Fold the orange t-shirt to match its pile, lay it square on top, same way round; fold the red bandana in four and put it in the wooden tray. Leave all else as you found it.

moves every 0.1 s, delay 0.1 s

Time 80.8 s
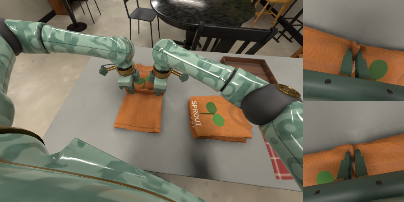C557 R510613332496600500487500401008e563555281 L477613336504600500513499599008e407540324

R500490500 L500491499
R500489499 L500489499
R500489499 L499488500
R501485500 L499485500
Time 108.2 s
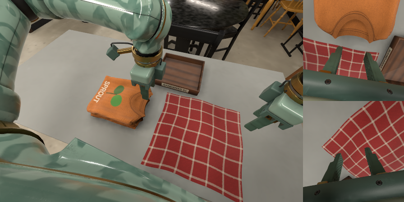C557 R573580282500600500425500433047e626523233 L497581311500600500537500593047e429522330

R505507489500482500500 L517505482500499500500
R505507489500481500500 L517506482500499499500
R505507489500481500500 L517506482500498499500
R505507489500482500500 L516505481
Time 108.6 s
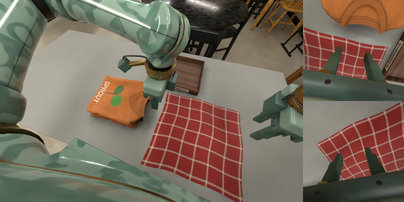C557 R575583277500600500449500414047e628527229 L505584302500600500535500594047e439522331

R505508490500483500500 L516506483500499500500
R502513493500489499500 L510513488
R500519495 L504520493
R498523497500500500500 L500523495
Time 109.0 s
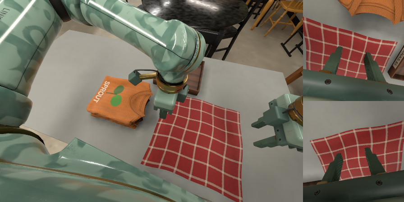C557 R576588274500600500467500406047e629532225 L511588297500600501533500594047e449523331

R499523497 L501523495
R499523496 L502523495e504522502
R499523496 L501523496
R498524496 L500523497
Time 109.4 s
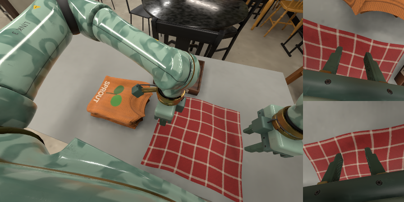C557 R576598272500600500467500406047e630537224 L511598295500600500533500594047e451530332

R499522497 L501522496
R499513498 L500514497
hold
hold
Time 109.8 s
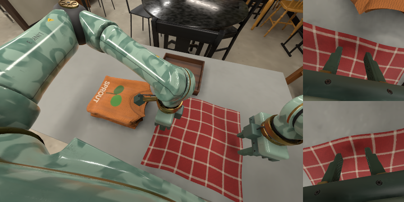C557 R575606271500600500467500406047e630542224 L511606294500600500533500594047e453537332

L500499499
R500501499 L500500500
R501506499 L500506501
R502512498 L500512501
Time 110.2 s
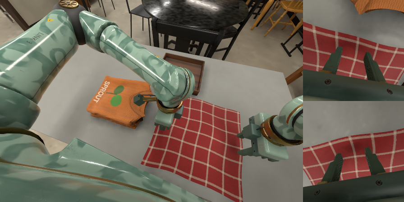C557 R576606271500600500467500406047e630542224 L511606294500600500533500594047e452537332

R503515498 L500515502
R503514498 L500514502
R501510499 L500510501
R500507499 L500507500
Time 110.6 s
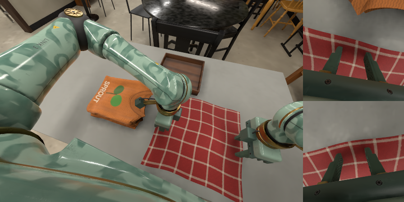C557 R577612270500600500467500406047e630545223 L511612295500600500533500594047e452542332

R500505500 L500505500
R500505500 L500505499
R499505500 L500505499
R500505499 L499505500
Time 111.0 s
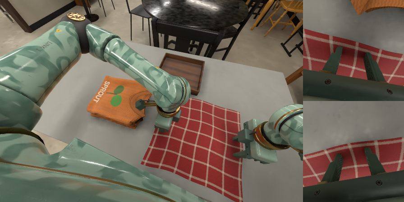C557 R577614271500600500467500406047e629547222 L512614295500600500533500594047e452544331

R500505499500500500497 L499505500
hold
hold
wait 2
R500505500500500500496 L499505500500500500494
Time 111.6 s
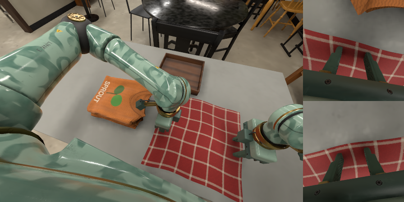C557 R577614271500600500467500406045e630547223 L512614295500600500533500594047e453544332

hold
hold
hold
R500505500501500500495 L500505500500500500496
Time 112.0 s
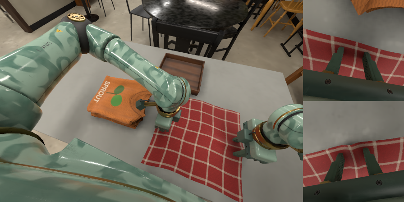C557 R577614271500600500467500406041e630547223 L512614295500600500534500594041e453544332

hold
hold
hold
R500505500500500500496 L499505500500500500495
hold
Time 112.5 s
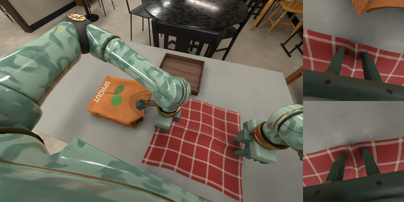C557 R577614271500600500467500406036e630547223 L512614295500600500534500594037e453544332

hold
hold
R501505500501500500495 L500505501500500500495
hold
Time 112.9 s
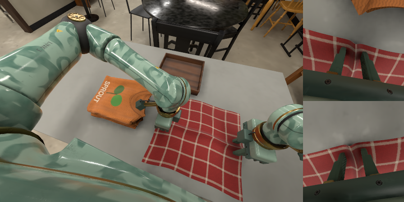C557 R577614271500600500467500406028e630547223 L512614295500600500534500594028e453544332

hold
hold
R501505501500500500495 L500505501500500500495
hold
hold
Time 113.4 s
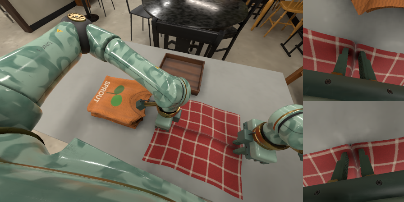C557 R577614271500600500467500406023e630547223 L512614295500600500534500594023e453544332

hold
R501505501500500500495 L499505501500499500495
hold
L500505500500500500500
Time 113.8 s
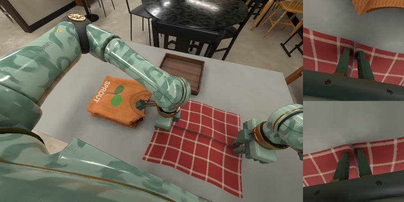C557 R577614271500600500467500406018e630547223 L512614295500600500533500594018e453544332

R500505500
R500505500501500500496 L500505501500500500496
hold
hold
hold
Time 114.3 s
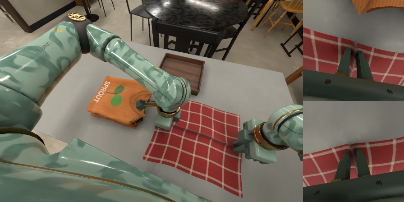C557 R577614271500600500467500406014e630547223 L512614295500600501533499594014e453544332

R501505500500500500496 L499505501500500500495
hold
R501505501500500500497
hold
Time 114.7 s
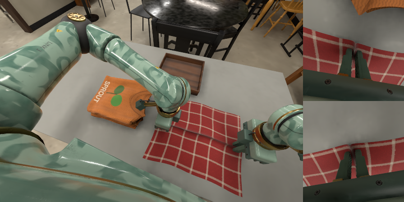C557 R577614271500600500467500406005e630547223 L512614295500600501533499594009e453544332

L500505500500500500497
hold
L499505500499500500504
hold
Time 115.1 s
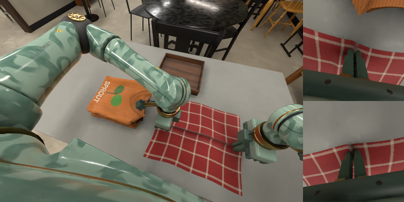C557 R577614271500600500467500406006e630547223 L512614295500600501534499594003e453544332

R501505500500500500495 L500505500500500500495
hold
hold
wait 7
R501501502 L499502501
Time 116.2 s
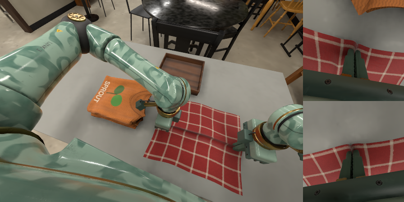C557 R577614271500600500467500406002e630547223 L512614295500600501534499594002e453544332

R502497503 L499498501
R502494503 L499494501
R501491502 L499491500500499500500
R501490502 L499491500
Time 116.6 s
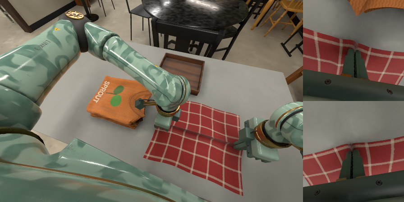C557 R577613271500600500467500406002e629546223 L511612295500600500533500594002e452543331

R502490504 L500491502
R503488507500500500500 L501489506
R504486510501500500500 L503486510
R504485511 L504484512501500500500
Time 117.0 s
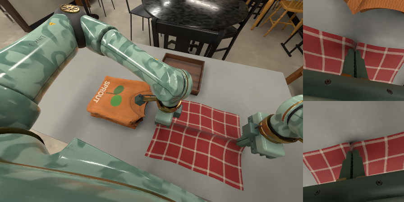C557 R578608274500600500467500406002e629544224 L512608296500600500533500594002e451540332

R504485512 L503485512
R504485512501500499500 L503485512
R504485512 L504485512501500500500
R504484511 L504485512
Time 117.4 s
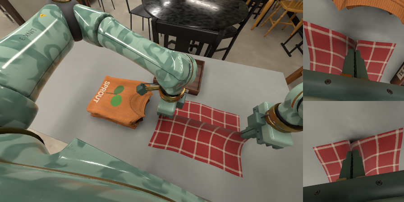C557 R580602279500600501467502406002e629541226 L514602301501600501533499594002e450535332

R505484512501500500500 L504485511501500500500
R504485512 L504484512
R504485512 L503485512501500500500
R504485511501500499500 L503485512
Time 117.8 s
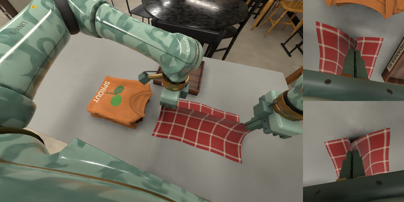C557 R581596283500600502467502406002e629538228 L516596306501600502533498594002e450530332

R504485512 L504485512501500500500
R505486513 L504486513501500500500
R505487514501500500500 L505487515e499497500
R506488515 L505488516501500499500
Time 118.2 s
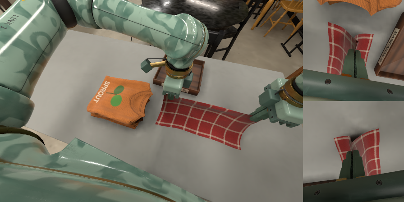C557 R584589289501600503467503406002e628534231 L518589312501600503533497594002e449526332

R505488515501500499500 L505488515
R505488515501500499500 L505488515502500500500
R505488515 L504488515502500500500
R505488515502500500500 L505488515
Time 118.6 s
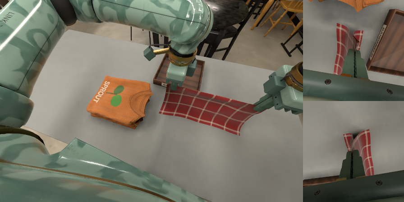C557 R586585295502600504467505406002e627532234 L520585318502600504533495594002e449525331

R505487515 L505488516501500500500
R506487515 L505488515
R505488514501500499500 L505488514502500499500
R504491511 L503490511
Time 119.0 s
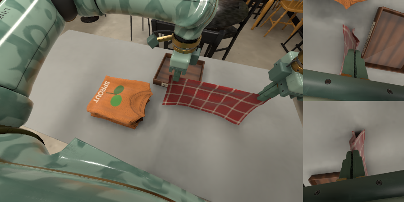C557 R588579303502600506467506406002e625530237 L522579325502600506533494594002e450523331

R502492507 L502492507
R502493505 L501493505
R502493504 L501494504
L501496503
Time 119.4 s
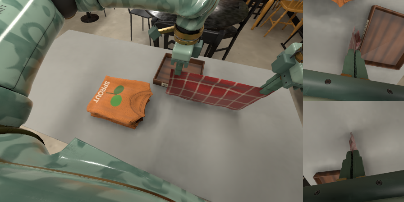C557 R589576306502600507467507406002e624528240 L523576328503600507533493594002e451521331

L500498501
hold
hold
hold
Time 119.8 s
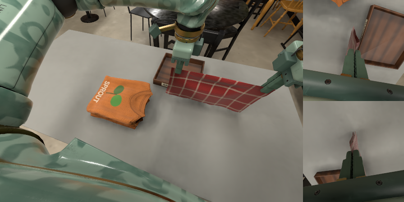C557 R589575306502600507467507406002e624528240 L524575329503600507533493594002e451521330

hold
hold
hold
hold
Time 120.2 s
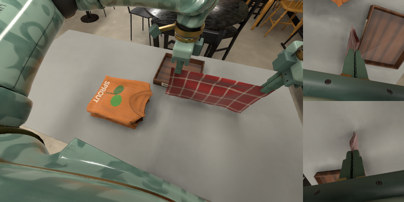C557 R589575306502600507467507406002e624528240 L524575329503600507533493594002e451521330

hold
hold
hold
hold
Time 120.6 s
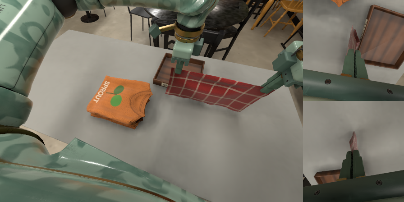C557 R589575306502600507467507406002e624528240 L524575329503600507533493594002e451521330

hold
hold
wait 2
R500502499501500500500 L499503498
R499506497 L499506497501500500500
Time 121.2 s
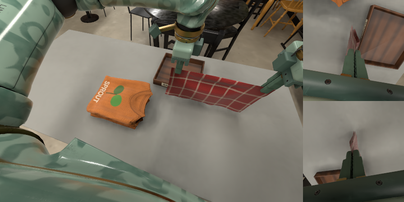C557 R589575306502600507467507406002e624528240 L524575329503600507533493594002e451521330

R499508496502500499500 L498507497502500500500
R499507496 L498507496
R499506497502500499500 L498508496502500499500
R499507496 L498508496
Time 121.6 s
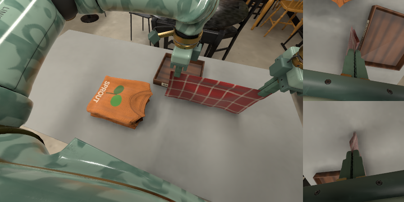C557 R589579305503600509467509406002e625530238 L523579328503600509533491594002e450522331

R498508493502500499500 L498508493502500500500
R497509490502500499500 L497508490502500500500
R497509488502500499500 L496509488502500499500
R496509487502500499500 L495509488502500499500
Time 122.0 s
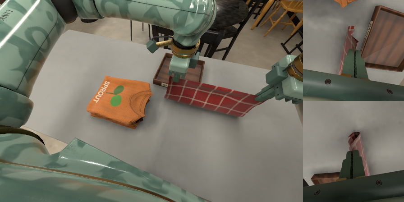C557 R588582302504599512468512406002e626532236 L522582325504599512533488594002e450524331

R495509488502500499500 L495509488502500499500
R496509488502500499500 L495509488503500500500
R497510488502500499500 L495510488502500500500
R496511488502500500500 L496510488502500500500
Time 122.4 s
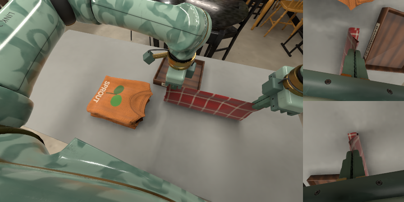C557 R586586297505599515468516407002e627534232 L520586320505599515533484593002e449525331

R496511488502500500500 L496511488502500499500
R496510488502500499500 L495511488
R496510488 L495511488501500500500
R497511488501500499500 L495511489502500500500
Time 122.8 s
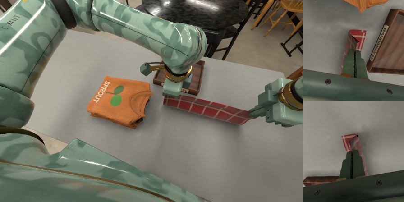C557 R584591292506598518468519407002e629537229 L519591315506598517532482593002e449527332

R497511488502500500500 L496511489
R496510489 L496510488502500499500
R497511489501501499500 L496510488
R497511489 L495511489501500500500
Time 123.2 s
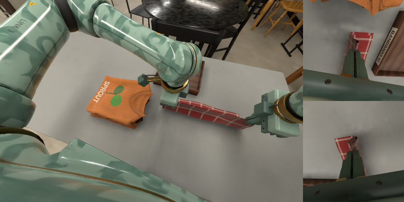C557 R583596288506598520468520407002e630539225 L517596310507598520532479592002e450529332

R496511489501500499500 L496512490
R496511489 L496511490e503510500
R497511489 L496511489501500500500
R497511489 L496511489
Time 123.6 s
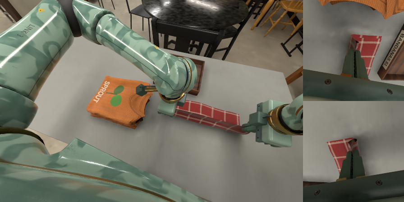C557 R581600284507598520468522408002e630542223 L516600306507598520532479592002e452532332

R497511489501500500500 L496511489
R497511489 L496511490
R497510491 L496510491
R498509493 L496509492
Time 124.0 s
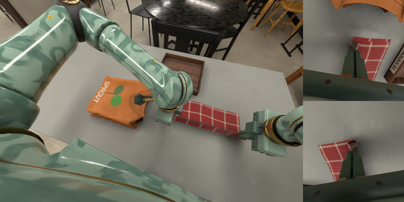C557 R580605279507597521468522408002e630544220 L514605302507598521532478592002e454535332

R498508494 L497508493501500500500
R498508493 L497508494
R498507493 L497507494
R498507493 L497507494
